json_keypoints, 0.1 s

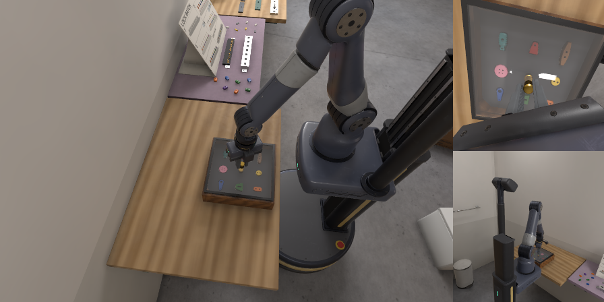R 378 112 86, 2 1 -100, -89 -46 -2, 19. Base. Camera 382 596 871, 6 -56 -83, -99 -12 1
{"arm": {"points": [376.0, 110.2, 206.4, 395.6, 120.5, 86.9, 361.0, 102.9, 86.0]}, "base": [0.0, 0.0, 0.000]}

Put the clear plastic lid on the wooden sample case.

{"arm": {"points": [375.6, 109.7, 203.9, 390.8, 117.8, 84.3, 365.0, 104.6, 83.6]}, "base": [0.1, 0.1, 0.000]}
